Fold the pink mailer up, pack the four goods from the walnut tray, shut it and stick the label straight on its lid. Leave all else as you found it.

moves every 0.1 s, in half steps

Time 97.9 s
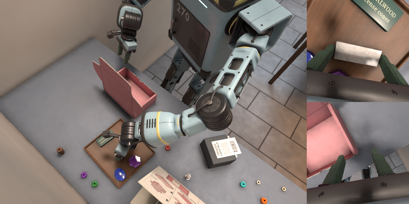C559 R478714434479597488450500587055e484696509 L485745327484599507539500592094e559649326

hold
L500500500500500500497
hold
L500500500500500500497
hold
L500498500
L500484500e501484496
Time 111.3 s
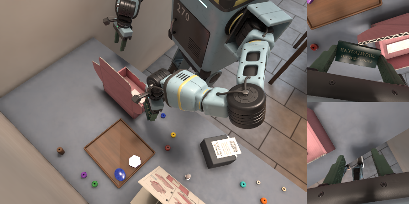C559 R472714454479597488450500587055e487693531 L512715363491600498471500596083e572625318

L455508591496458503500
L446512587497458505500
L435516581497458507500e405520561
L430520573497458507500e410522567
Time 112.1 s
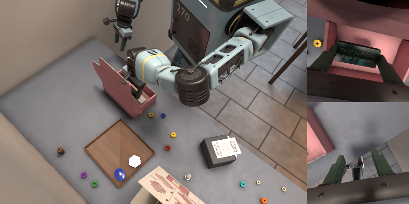C559 R472714454479597488450500587055e487694530 L492722389488599488430501571083e540634339

L498500500500500502500
hold
hold
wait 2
L502500498
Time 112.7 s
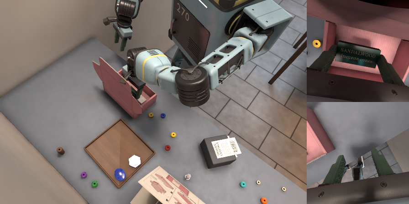C559 R472714454479597488450500587055e487694531 L491722389488598488430500571083e540634339

hold
hold
hold
L500530500
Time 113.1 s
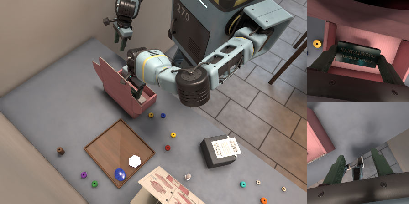C559 R472714454479597488450500587055e487694531 L491722388487598488430500571083e540634339

L498562498
L498574498e491544516
L498568498e493538517
L500560500e495536515
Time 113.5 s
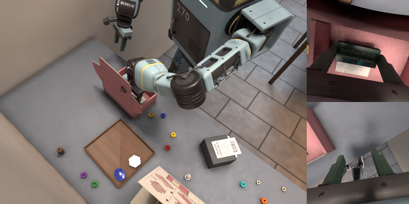C559 R472714454479597488450500587055e487693531 L491736388488599488430500571083e539643342

L500552500
L500540500
L498526498
hold
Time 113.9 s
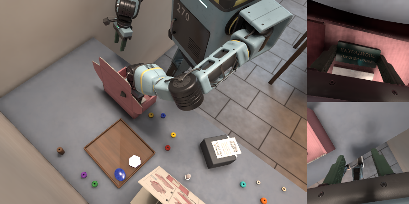C559 R472714454479597488450500587055e487693531 L491745388488598488430500571083e538649344

hold
L500502502
hold
L500502502500500500508
hold
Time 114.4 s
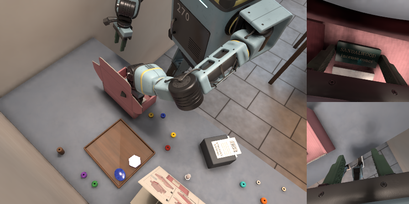C559 R472714454480597488450500587055e487693531 L491745388488599488430500571091e538649344

L500496500
L500474498
L500448498
L504418497e505444481
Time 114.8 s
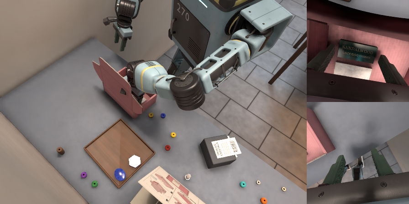C559 R472714454479597488450500587055e487693531 L491737388487598488430500571091e539646342

L513402494502498502500e515432471
L538416471505490507500
L566442448510480510500
L583466432512476510500
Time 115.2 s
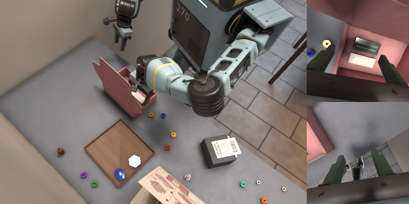C559 R472714455480597488450500587055e487693531 L499722382483598491425494565091e549634331

L584478426514474508500e621486424
L579486421517470503500e629488435
L572490416518468499500e631490448
L560496404517464491500e617492463
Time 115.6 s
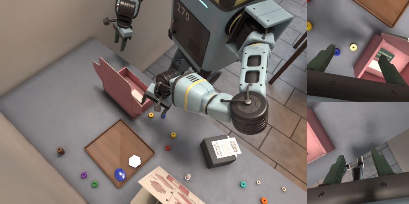C559 R472714454480597488450500587055e487693531 L519718363482598499411484543091e577632317

L540496395516460485500e588492480
L507502393511456480500
L473506393504454479500
L446514402497456480500
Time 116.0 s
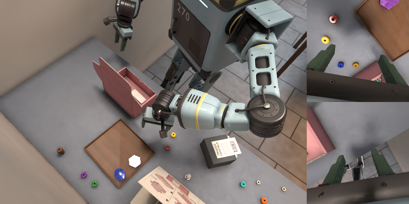C559 R472714454479597488450500587055e487693531 L519718342494600502401494514091e588631314

L429520411489458484500e420504518
L419524419480460489500e407508527
L420530425477464496500e410518532
L435534442478474500500
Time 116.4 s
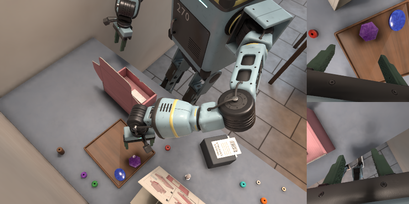C559 R472714454479597488450500587055e487693531 L502725322504599489402502482091e570634319

L457532463482484501500
L479520483490492502500
L493506495
hold
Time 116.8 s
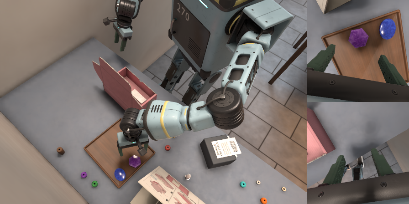C559 R472714454479597488450500587055e487693531 L498728318504599483403500476091e563637322

hold
hold
hold
L502520487500502500473
L504538479500506500500
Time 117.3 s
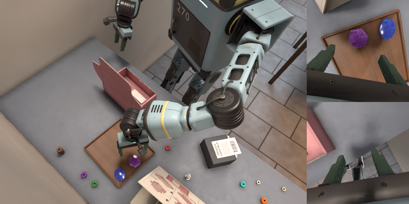C559 R472714454479597488450500587055e487693531 L498728318504598483403500477091e563637323

L503550483500508500500
L500548490500506500500
L499544496500506500500
L500536498e489516508
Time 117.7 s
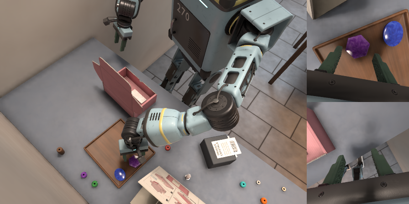C559 R472714454479597488450500587055e487693531 L498740315503599483402500482064e562644324

L500526500498504500500
L500520500
L500510500500502500500
hold
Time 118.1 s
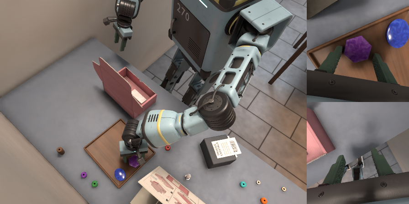C559 R472714454479597488450500587055e487693531 L498744315503598482401500484064e560646325

hold
hold
L500500500500500500483
hold
hold
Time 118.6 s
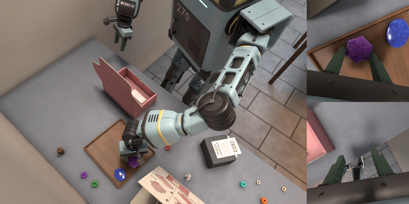C559 R472714454479597488450500587055e487693531 L498744315503598483401500484049e560646325

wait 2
L500500500500500500497
L500492500
L500478500
L500458500
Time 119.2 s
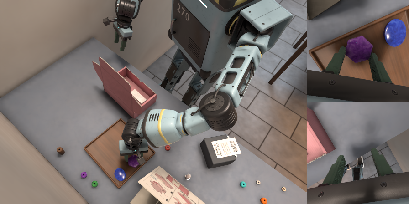C559 R472714454479597488450500587055e487693531 L498741315503598483401500484049e561645324

L502442502
L515434518504504501500
L536434542513512502500e550452473
L552440562516518501500
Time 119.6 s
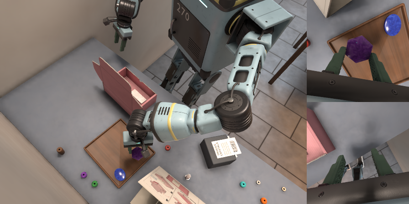C559 R472714454479597488450500587055e487693531 L503727321501599488400499490049e568636320

L558450573514522501500
L557460581514524501500
L552464586513526502500
L545468592509528505500e531482492
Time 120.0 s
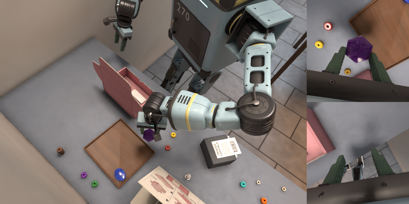C559 R472714454479597488450500587055e487693531 L514719336498600497400498506049e581631316

L536474597505530505500e510484498
L520482602501530504500e482490503
L504490603497530505500e455496512
L488494602495530505500e432498520
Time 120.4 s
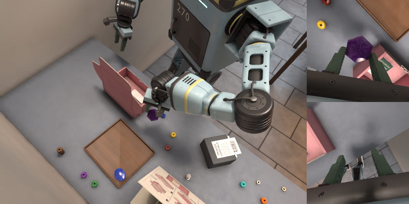C559 R472714454479597488450500587055e487694531 L518714361492600498405493531049e578628316

L475496600492528503500e414498531
L466504597492526501500e400504544
L456504595491524504500e400504554
L449508592491524504500e400508564
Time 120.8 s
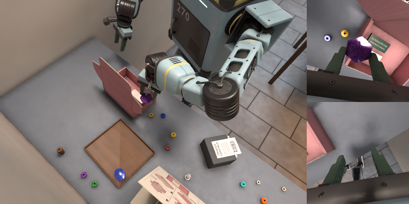C559 R472714454479597488450500587055e487693531 L509715382489599493413494550049e557629325

L447506589492522501500e405508572
L442508585492520501500e414510574
L440510586494520501500e421512581
L440512586494520499500
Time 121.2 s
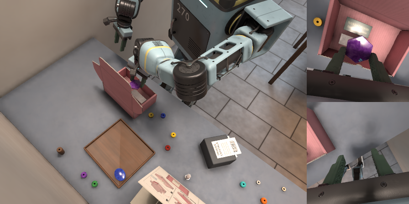C559 R472714454479597488450500587055e487693531 L497717401488599489422497563049e538631342

L437512582496520499500
L446516573498516498500
L460520552498512498500
L477516529
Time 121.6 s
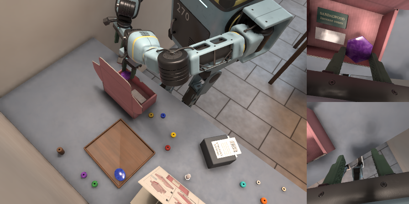C559 R472714454479597488450500587055e487693531 L486721414488599488430500571049e527636358

L492508512500502500500
hold
hold
hold
L500530500e497512507
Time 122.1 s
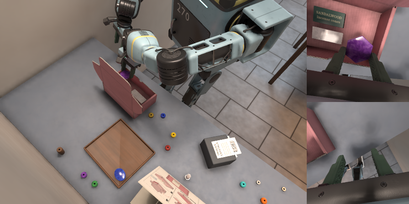C559 R472714454479597488450500587055e487693531 L486722415488599488430500571049e526637359

L498560500e496532513
L500574500e497544515
L500568500e499542516
L500560500
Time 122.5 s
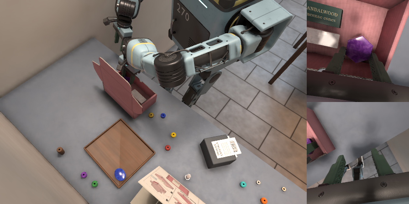C559 R472714454479597488450500587055e487693531 L485734415488599488430500571049e525645363

L500550500
L500540502
L500526500
L500512500
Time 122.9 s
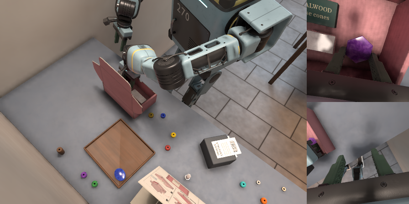C559 R472714454479597488450500587055e487693531 L485745415488599488430500571050e526651365

L500504500
hold
hold
L500500500
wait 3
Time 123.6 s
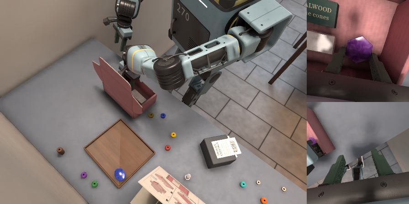C559 R472714454479597488450500587055e487693531 L485745415488598488430500571049e526651365

L500500500500500500510
hold
hold
hold
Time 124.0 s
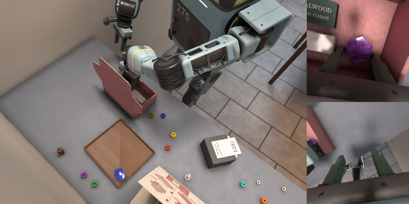C559 R472714454479597488450500587055e487693531 L485745415488598488430500571059e526651365

L500492500
L500470500
L502444498
L507418493e501444473
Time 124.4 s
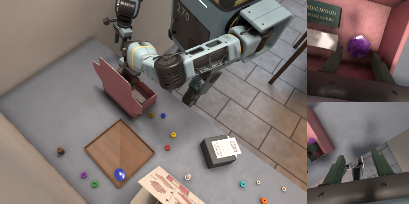C559 R472714454479597488450500587055e487693531 L486738415488598488430500571059e526648363

L519414478502496502500e512438455
L542438448507492503500e535452425
L561466420509490503500e558468402
L567480409509490503500e573476398
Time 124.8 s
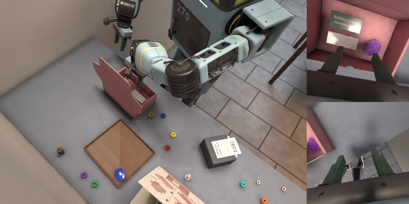C559 R472714455480597488450500587055e487693531 L494725405486599491426496568059e533637348

L565484409511490502500e582480402
L561486408511490504500e593482408
L560490404509488503500e603486415
L554488401509488503500e611484426
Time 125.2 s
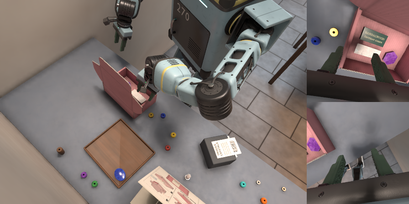C559 R472714454479597488450500587055e487693531 L508721385484599497421489561059e554633328

L549490400509488503500e615486437
L540488395507486503500e615486449
L529490391504484501500e605488463
L515492388502482500500e587490474
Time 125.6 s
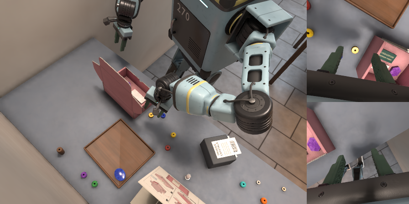C559 R472714454479597488450500587055e487693531 L517718359482598501415484550059e579630316

L496494387500480500500e560492485
L476498388496476499500e526494495
L459500394489474498500e487496504
L442504401485472495500e457498510
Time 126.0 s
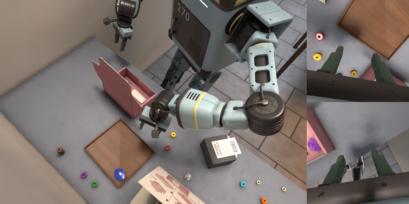C559 R472714454479597488450500587055e487693531 L513718338483598495408486537059e586628315

L431512407481472493500e432504516
L423516412477470494500e415508525
L418520417475468494500e405516535
L417524423473468495500e397526547
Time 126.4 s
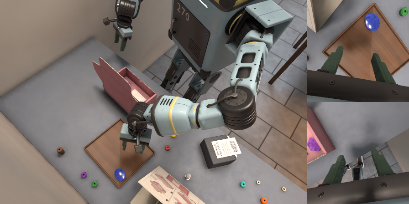C559 R472714454479597488450500587055e487693531 L495722315492596474401496514059e568630320

L425528432473470495500
L444530449477478496500
L464526470483486497500
L483514487
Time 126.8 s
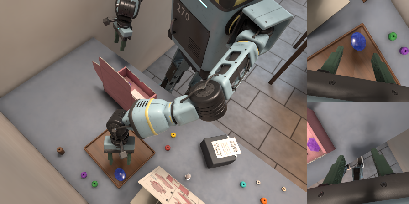C559 R472714454479597488450500587055e487693531 L484728306501592460400500499059e552638330

hold
hold
hold
hold
hold
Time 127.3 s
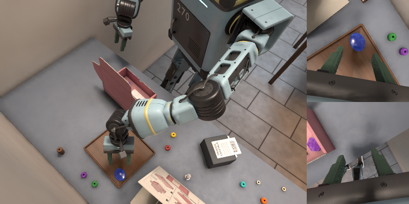C559 R472714454479597488450500587055e487693531 L484728305500591459400500499059e551639330

L498500502
hold
hold
hold
L501512486502498500496
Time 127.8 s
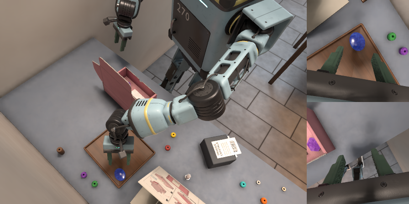C559 R472714454479597488450500587055e487693531 L484728306500591459400500499059e551639330

L501524473504498499500
L499532474504498499500
L499536482504500501500
L500540488504500501500
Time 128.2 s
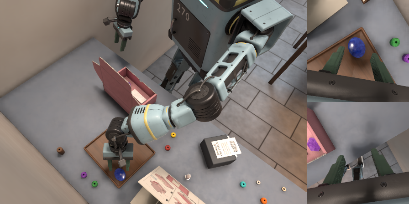C559 R472714454479597488450500587055e487693531 L484734301501593462400500498055e550645332

L501542492504498501500
L500538498504498499500
L500532500504500499500
L500522500
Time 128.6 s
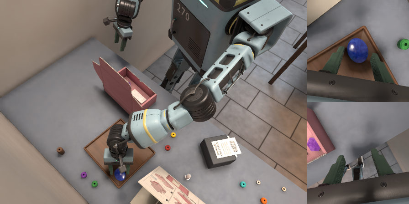C559 R472714454479597488450500587055e487693531 L484742300501594465400501497055e548652335

L500516500
hold
hold
hold
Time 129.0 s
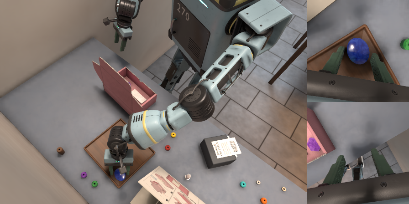C559 R472714454479597488450500587055e487693531 L484745300501594465400500497055e548653336

hold
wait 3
L502500500500500500497
hold
L500500500500500500497
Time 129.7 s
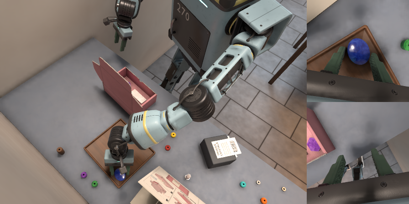C559 R472714454479597488450500587055e487693531 L485745300501594465400500497052e548653336

hold
L498500500502500500497
L500500500
L500500500500500500497
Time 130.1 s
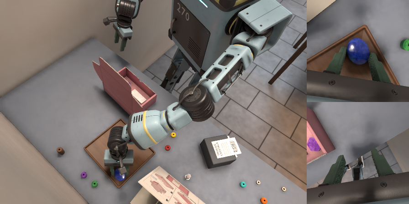C559 R472714454479597488450500587055e487693531 L484744300501594466400500497047e548653336

hold
L500500500500500500497
hold
L502502498500500500497
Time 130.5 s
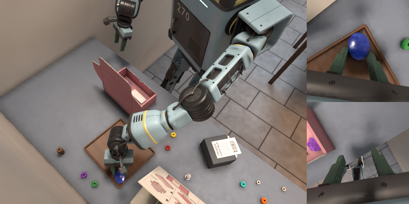C559 R472714454479597488450500587055e487693531 L484744300501594466400500497041e548653336

hold
L502504498500500500497
hold
L502506498500500500497
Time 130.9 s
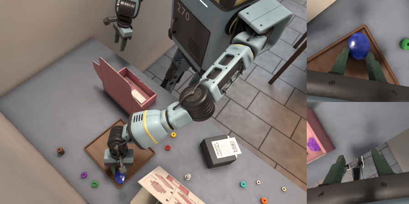C559 R472714455479597488450500587055e487693531 L484744300501594466400500497037e548653336

hold
L502506498500500500497
hold
L502506498500500500497
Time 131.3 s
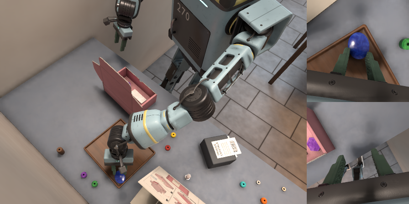C559 R472714455479597488450500587055e487693531 L484744300501594466400500497033e548653336

hold
L502508498500500500497
hold
L502508498500500500497
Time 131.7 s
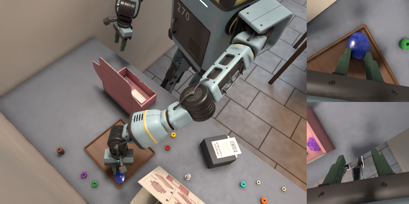C559 R472714455479597488450500587055e487693531 L484743300501594465400500497029e548653336

hold
L502508498500500498497
hold
L504510497502500500497
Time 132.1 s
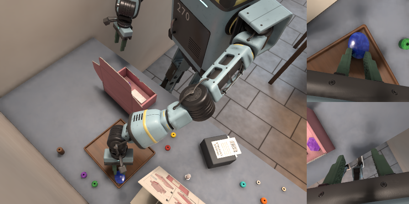C559 R472714455479597488450500587055e487693531 L484743300501594465400500497025e548653336

hold
L504510497500500500497
hold
L504510497500500498497
